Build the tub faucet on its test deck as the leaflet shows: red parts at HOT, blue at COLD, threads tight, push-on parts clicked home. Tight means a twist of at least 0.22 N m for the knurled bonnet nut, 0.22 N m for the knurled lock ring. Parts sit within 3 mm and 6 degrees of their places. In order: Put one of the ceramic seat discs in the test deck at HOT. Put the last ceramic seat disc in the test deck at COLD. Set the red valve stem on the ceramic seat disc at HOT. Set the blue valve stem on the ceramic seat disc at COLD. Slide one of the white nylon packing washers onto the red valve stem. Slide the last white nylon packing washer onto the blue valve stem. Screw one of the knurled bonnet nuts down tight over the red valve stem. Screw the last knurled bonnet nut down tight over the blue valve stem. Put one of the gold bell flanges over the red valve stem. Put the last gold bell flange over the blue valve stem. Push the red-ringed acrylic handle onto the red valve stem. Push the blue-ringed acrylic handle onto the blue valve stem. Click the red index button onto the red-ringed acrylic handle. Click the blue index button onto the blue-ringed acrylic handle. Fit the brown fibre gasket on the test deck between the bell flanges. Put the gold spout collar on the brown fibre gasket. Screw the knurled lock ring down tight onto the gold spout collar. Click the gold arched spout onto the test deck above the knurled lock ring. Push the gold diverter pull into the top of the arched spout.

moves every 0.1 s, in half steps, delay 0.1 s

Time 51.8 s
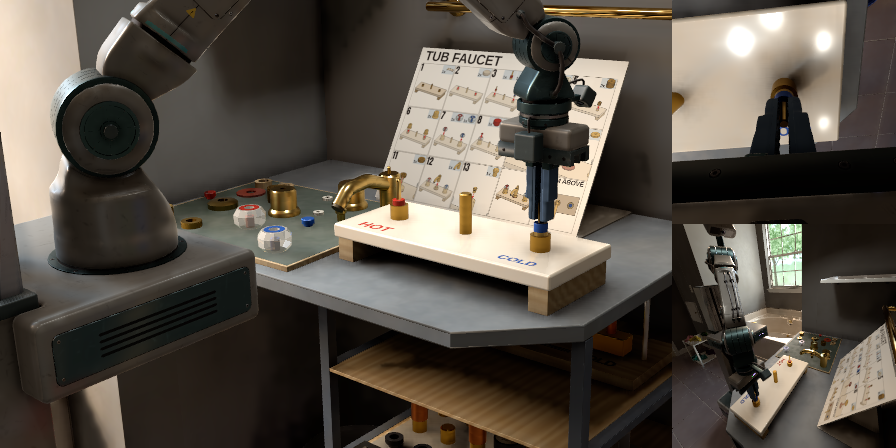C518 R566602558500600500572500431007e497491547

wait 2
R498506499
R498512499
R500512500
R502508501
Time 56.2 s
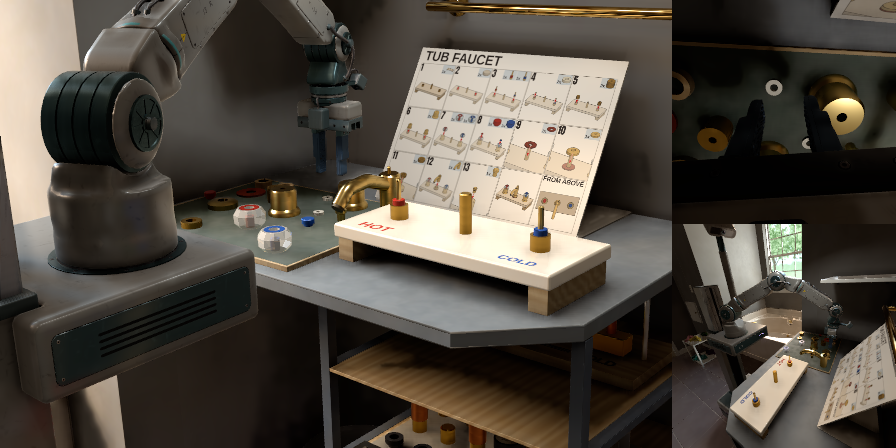C518 R494614676500600500583500445035e462515605

hold
hold
hold
R500518500
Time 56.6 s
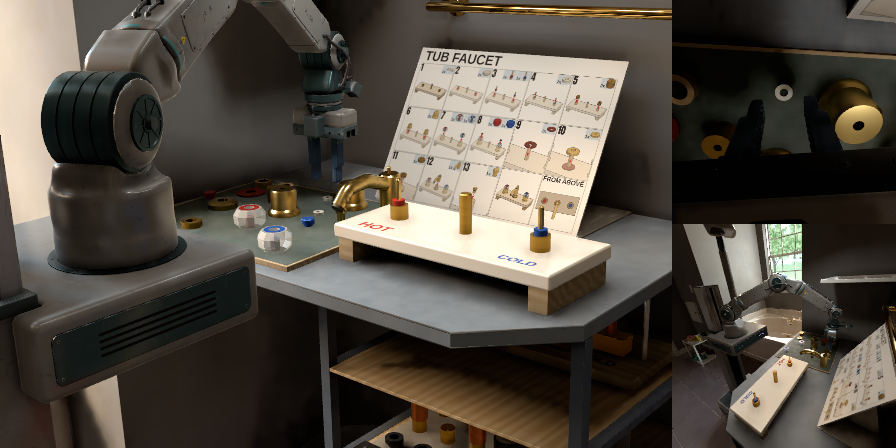C518 R493616676500600500584500445035e462516605

R500536500
R500544500
R500536500
R500522500
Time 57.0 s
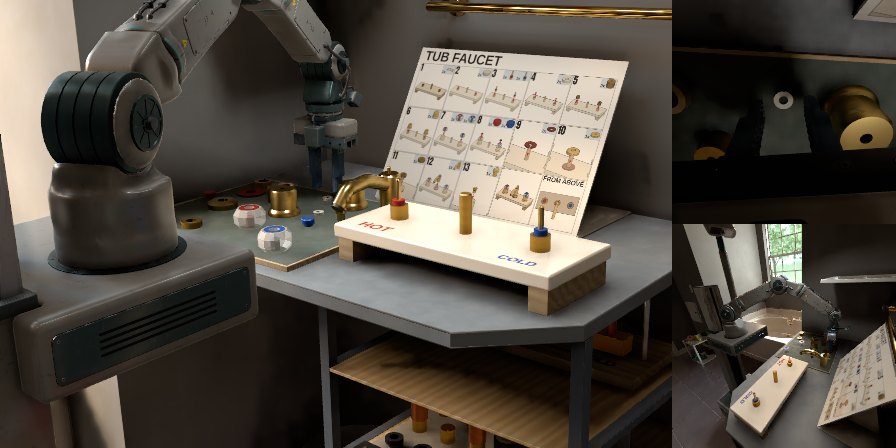C518 R493623676500600500584500445035e463520607

R500512500
R500504500
hold
hold
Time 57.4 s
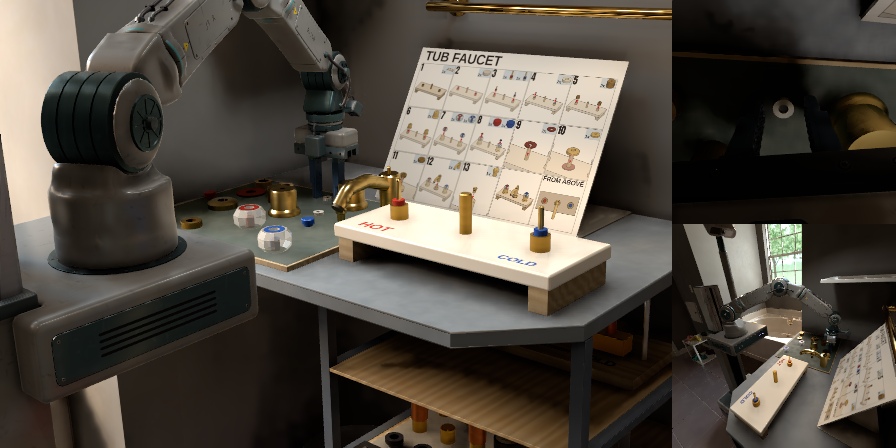C518 R493625676500600500584500445035e463521607

R500500500500500500465
hold
hold
hold
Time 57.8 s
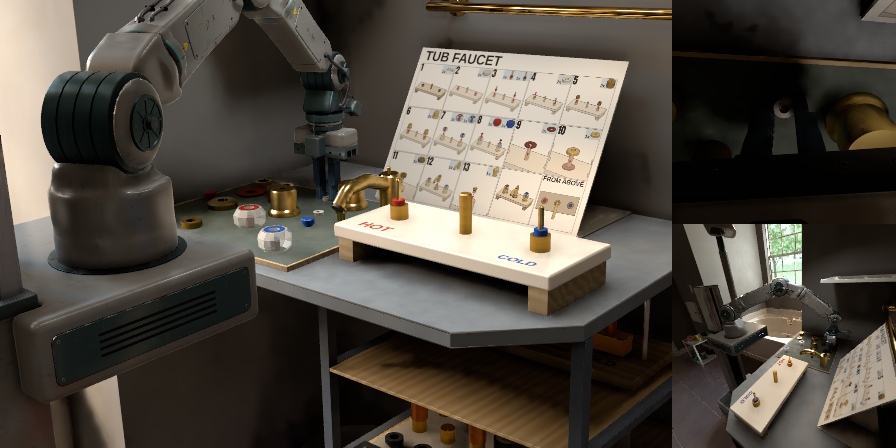C518 R493625676500600500584500445017e463521607

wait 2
R502472497
R505446491
R513428467500502500500
R521430440498504499500
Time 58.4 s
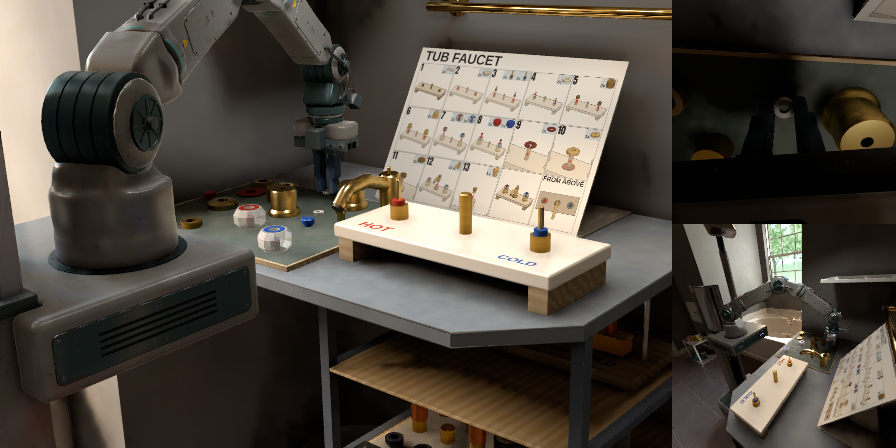C518 R494618675500600500583500445017e463514604

R530434422498506499500
R533444412500506500500
R535452406499508502500
R536454404499508502500
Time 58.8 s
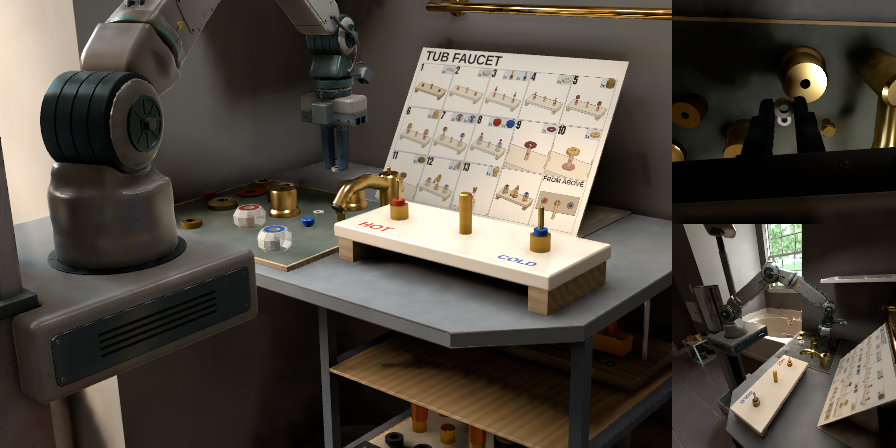C518 R499606659500600501581500442017e464498592

R536456404500508500500
R535460403500508500500e497444442
R535464403498508499500
R535466403497506500500
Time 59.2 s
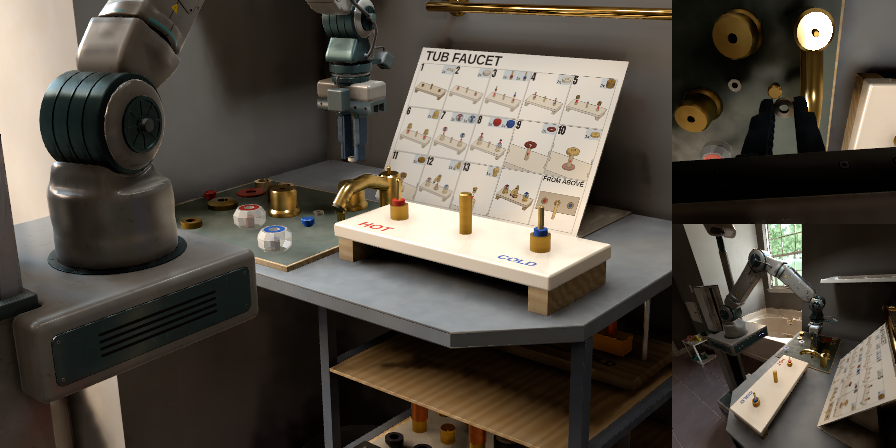C518 R507597639500600501578500437017e464486580

R539472401499506502500
R540476399500508500500
R538480403500508500500
R533484409498508499500
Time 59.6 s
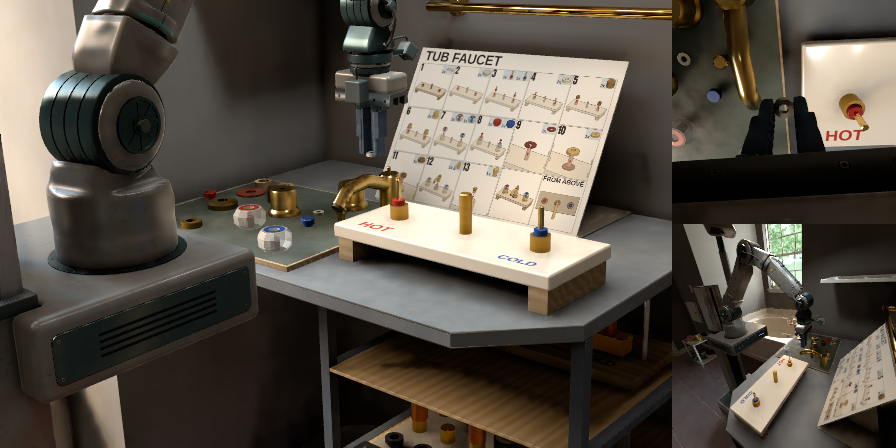C518 R514592619500600501574500433017e465478568

R524496433
R516508457500504500500
R508510481499502502500
hold
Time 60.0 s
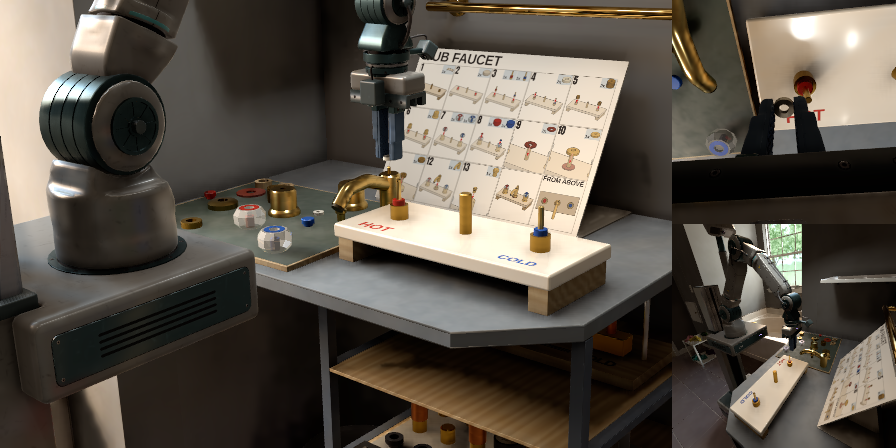C518 R519591606500600500572500430017e466476563

hold
hold
R508510486501500498500
R516518472
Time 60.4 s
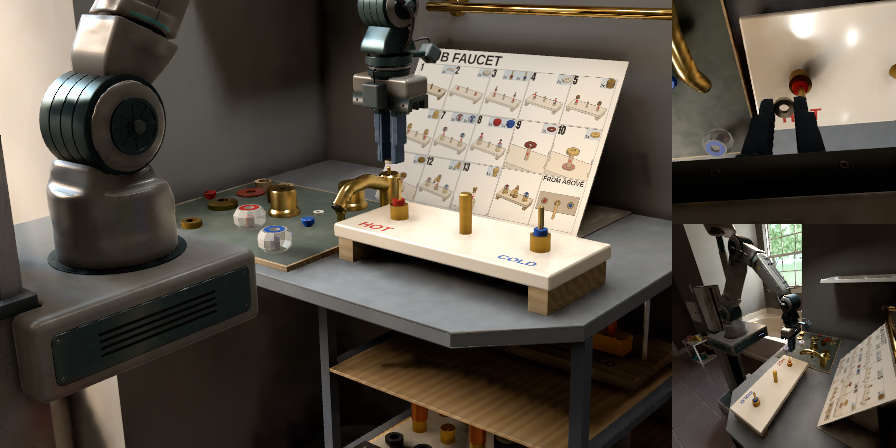C518 R519592606500600500572500431017e467477563

R515526474501500498500
R508526486501500498500
R502524497
R501518498
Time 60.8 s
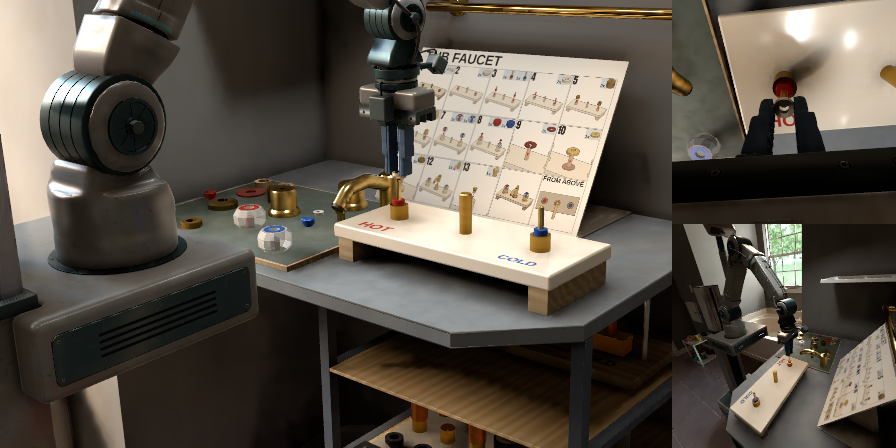C518 R521597602501600501572500430017e469478563

hold
hold
hold
hold
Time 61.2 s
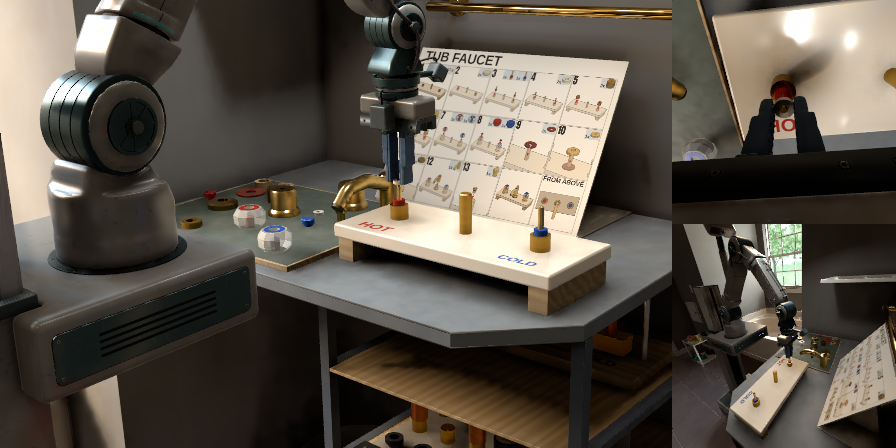C518 R521599601501600501572500430017e470478564

R500500500
R500508500
R500520500
R500528500
R500526500
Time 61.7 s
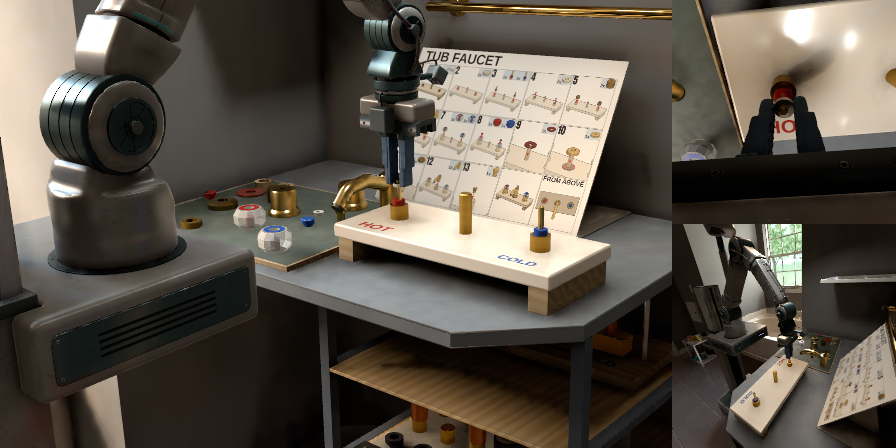C518 R521601602501600501572500430017e471480565

R500520500
R500514500
hold
hold
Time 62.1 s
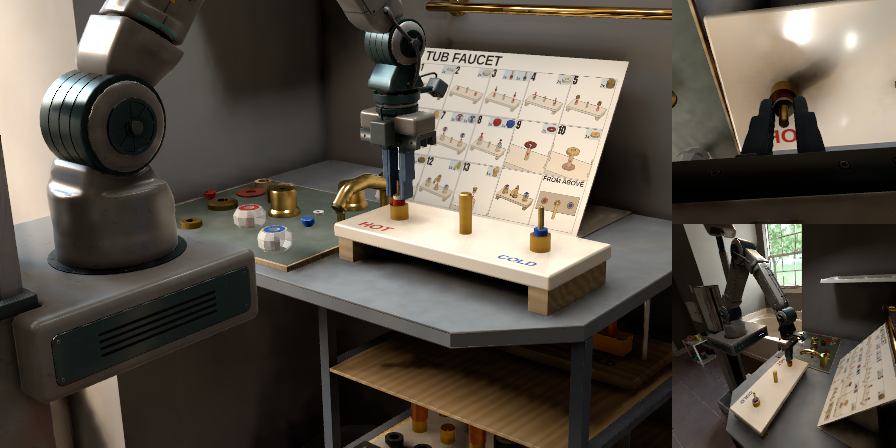C518 R521605602501600501572500431017e473481566

R500500500500500500515
hold
hold
hold
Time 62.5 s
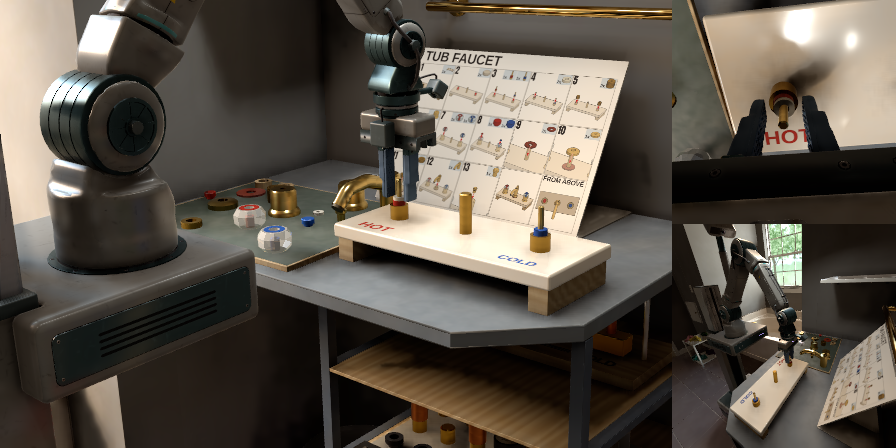C518 R521605602501600501572500430032e473481566

hold
R499500502
hold
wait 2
R500474500
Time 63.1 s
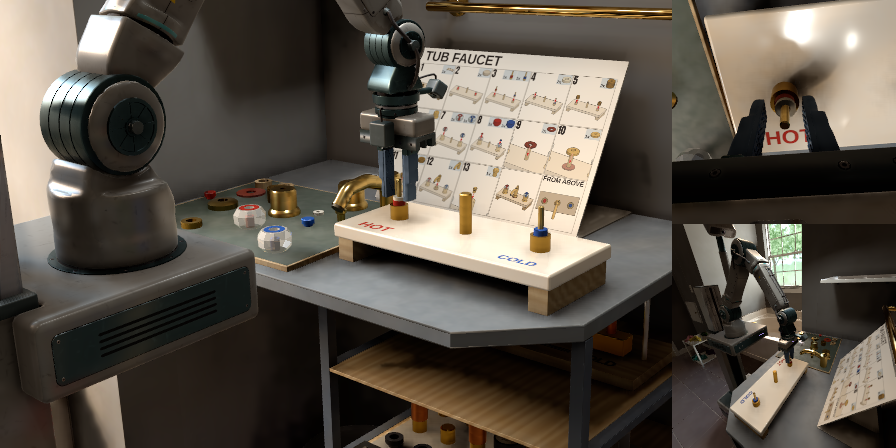C518 R521605602501600501572500431032e473481566

R495446506500500500503
R480434532
R461444561500502500500
R448466584
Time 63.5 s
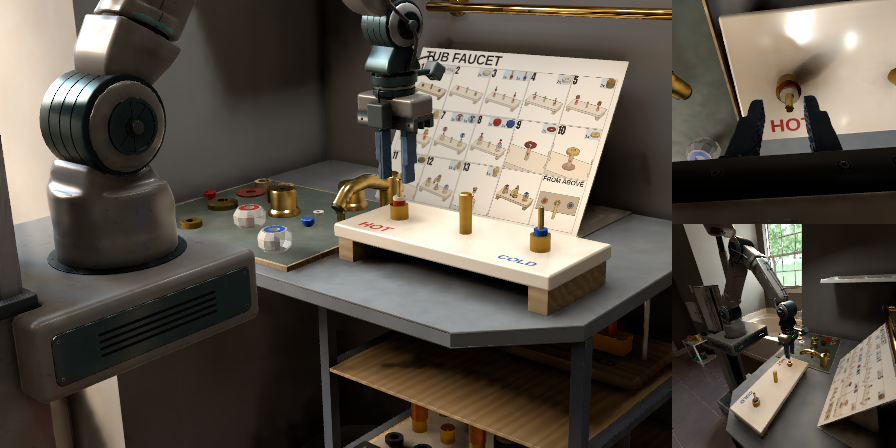C518 R519595606501600501572500430035e466477565

R442486591499502502500
R440508593
R442524591500502500500
R444536588500502500500
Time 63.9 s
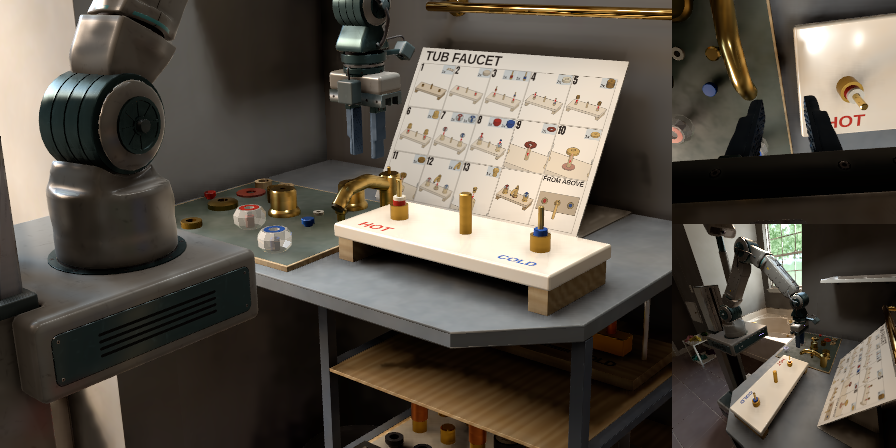C518 R507593624501600500571500429035e461480574

R445542587
R447546585500502503500
R448550584
R452556574500502500500
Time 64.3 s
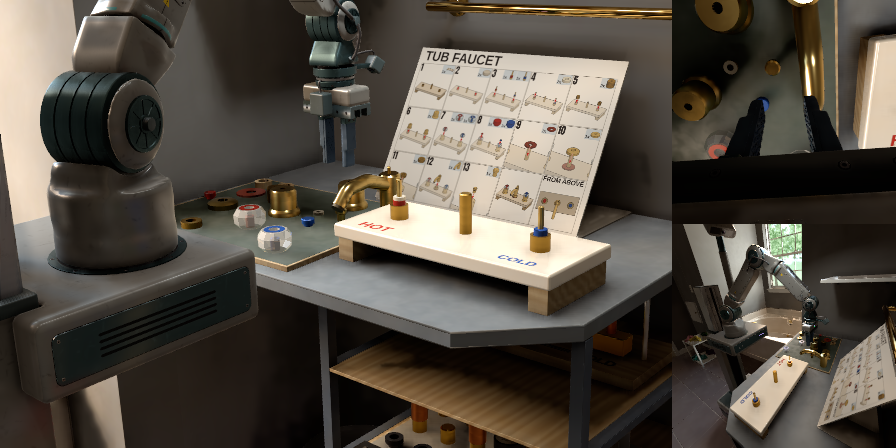C518 R496602642500600500570500428035e459489586

R459562562
R475558539
R489548517
R499526504
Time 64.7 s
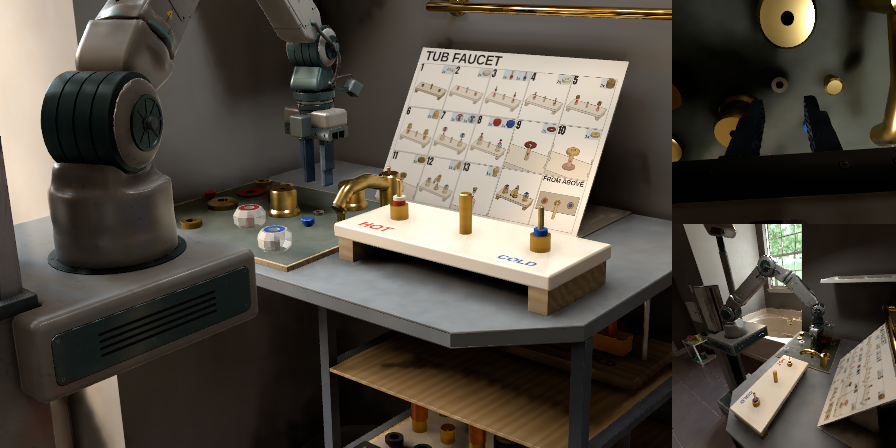C518 R489614653500600499569499428035e458498595

hold
hold
R501500498
R501504498
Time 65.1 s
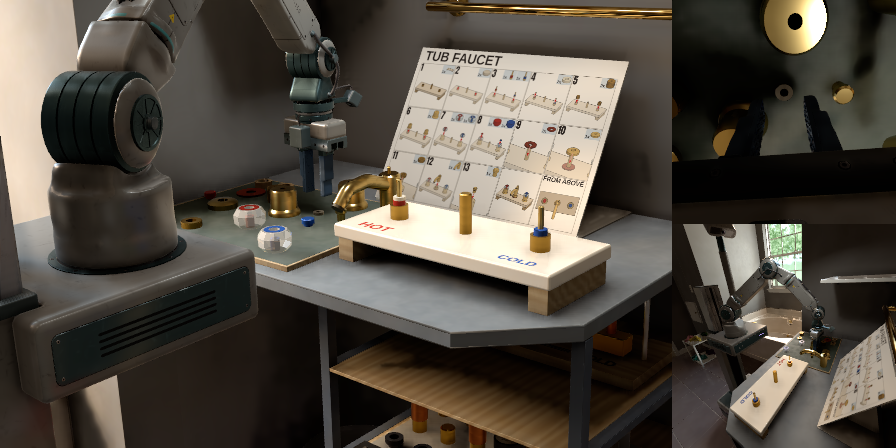C518 R489616653500600500569500428035e458499596

R500520500
R500536500
R499540502
R500534500
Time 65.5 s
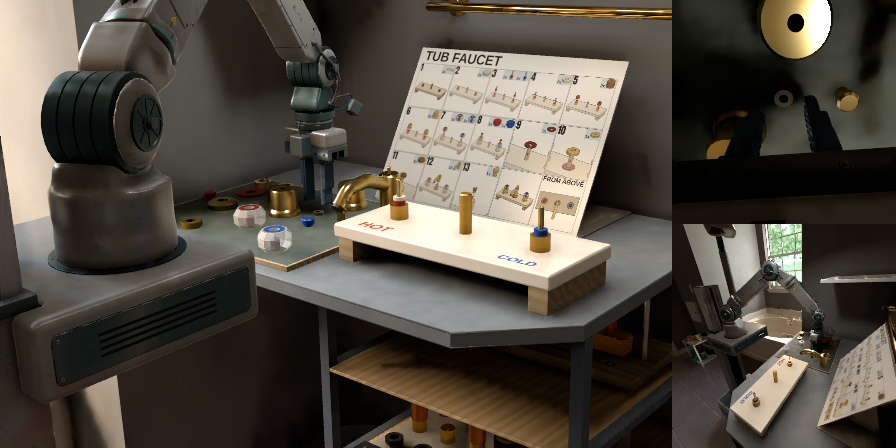C518 R489622653500600500569500428035e459502598

R498522499
R498512499
R500504500
hold
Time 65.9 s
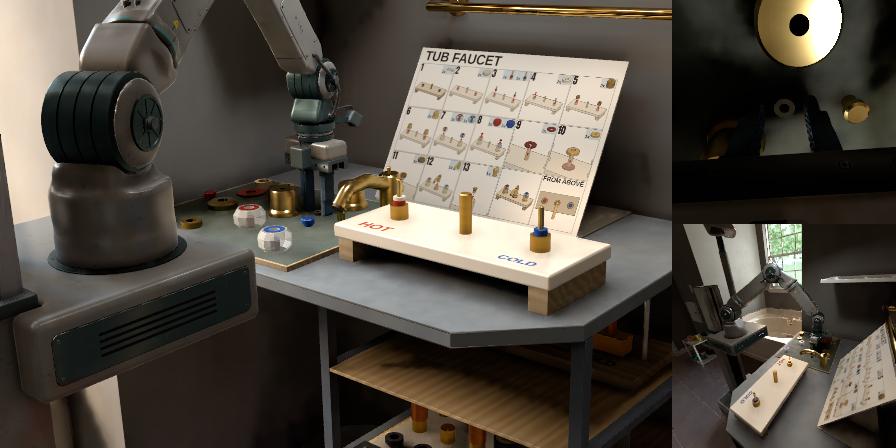C518 R489625653500600500569500428035e460504599

R500500500500500500465
hold
hold
hold
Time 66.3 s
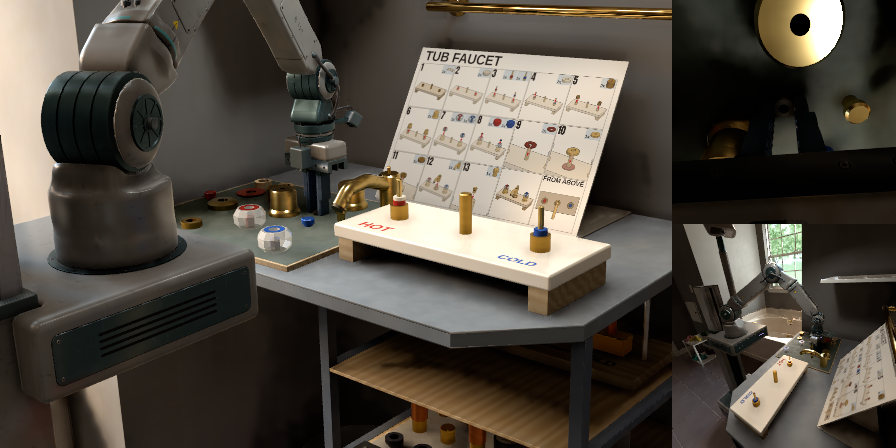C518 R489625653500600500569500428018e460504599

hold
R501500498
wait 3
R500472500
R502444497
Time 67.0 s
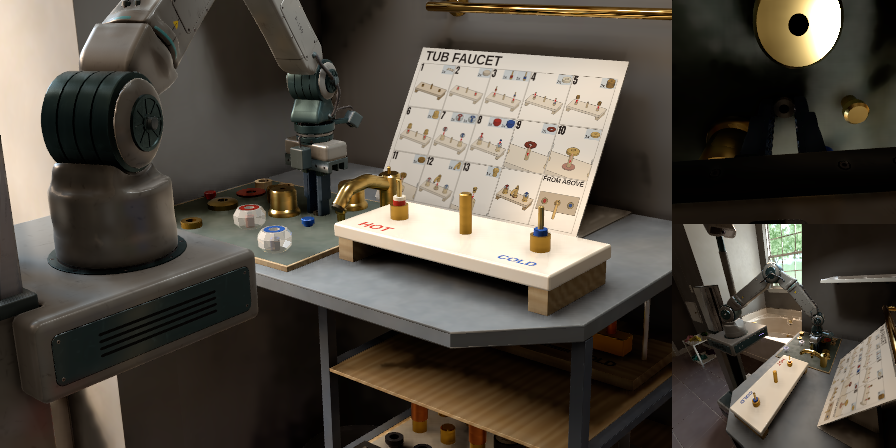C518 R489625653500600500569500428018e459503598

R516420482
R531418463
R549426444
R557440430
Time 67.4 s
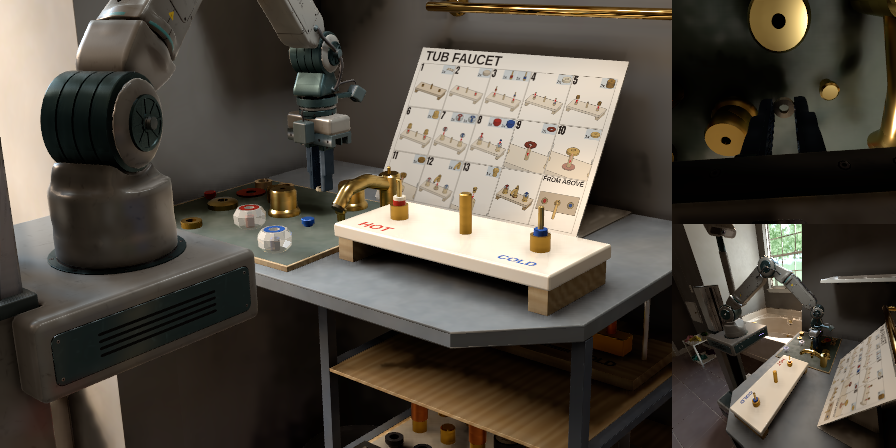C518 R493610649500600500569500428018e460492589

R563454422
R566458422500500500500
R567460420
R567460420500498500500
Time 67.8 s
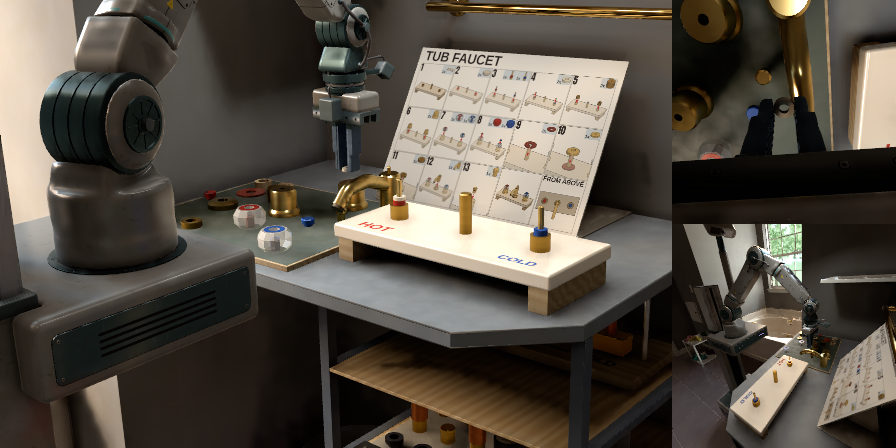C518 R506600633500600501569500428018e464484578

R565464419
R567468420
R568472419
R569476417500498500500
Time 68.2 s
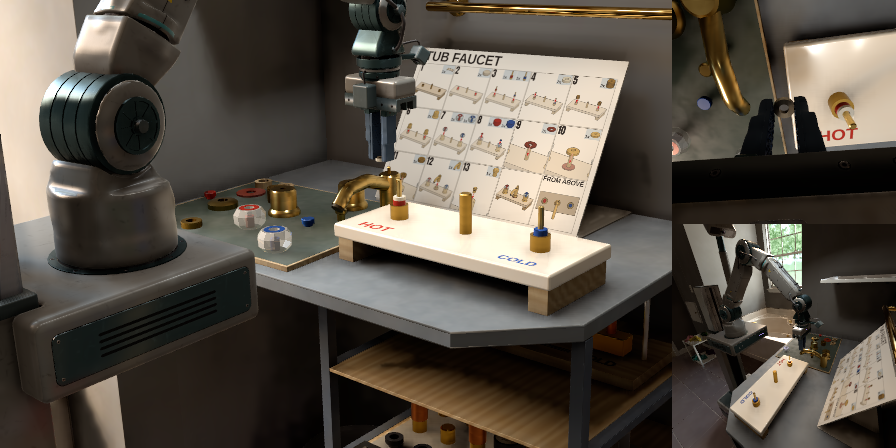C518 R519593616500600500570500429018e469480568

R571480416
R571484416
R571488416
R571492416
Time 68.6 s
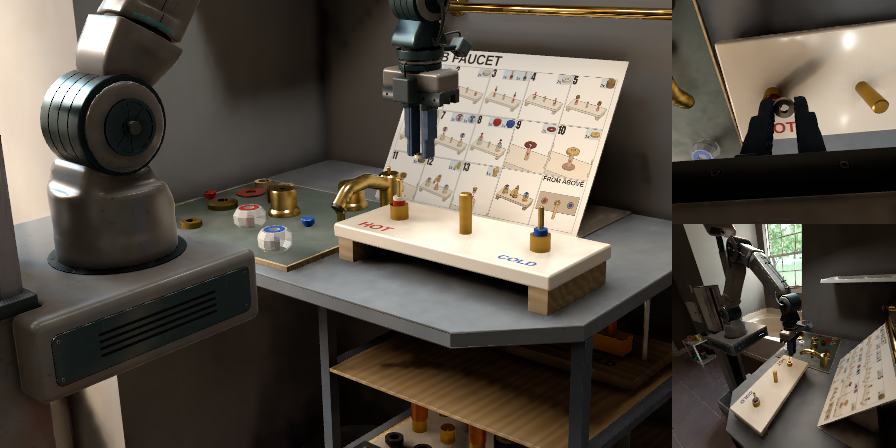C518 R534589599500600501571501429018e474479559

R572498414
R571502416501498498500
R571502416
R571502416
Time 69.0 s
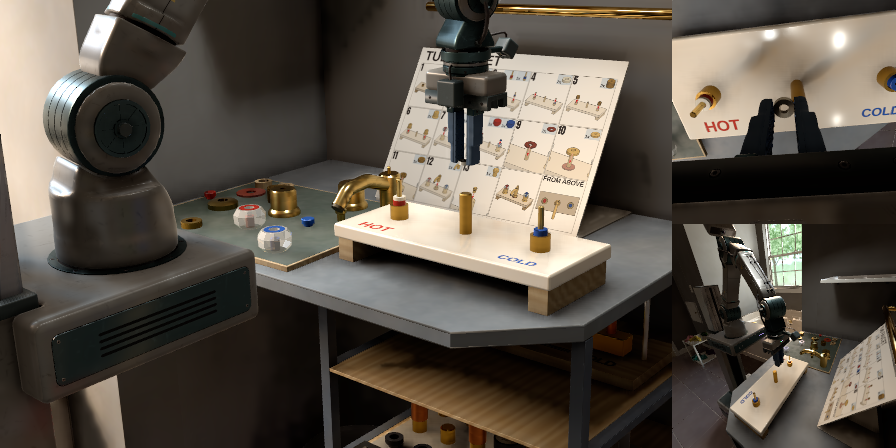C518 R548588582500600501571501430018e482480552

R568504419
R563506425
R547512443
R530518465
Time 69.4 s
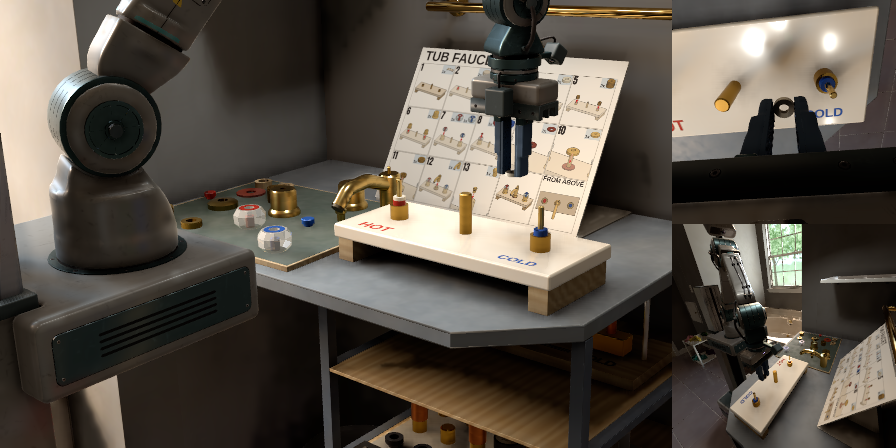C518 R561589566500600501571501430018e489484547

R511516486
hold
hold
hold
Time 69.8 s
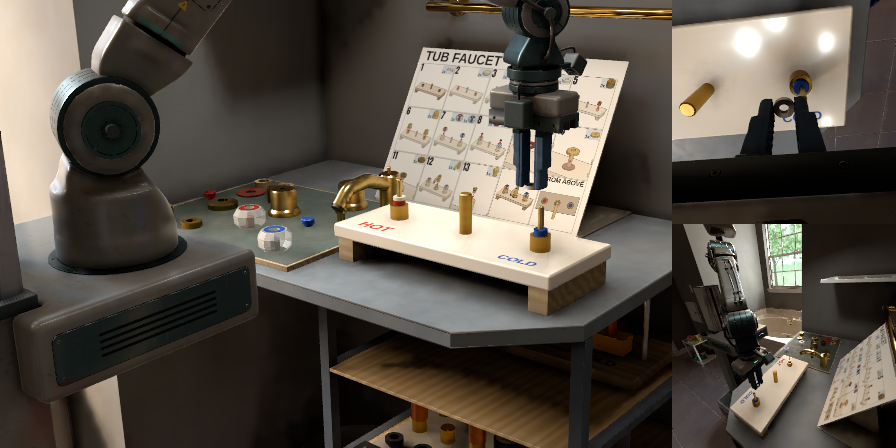C518 R564592563500600501571500430018e491485546

R510508487501498498500
R517516475
R515524474
R508528486
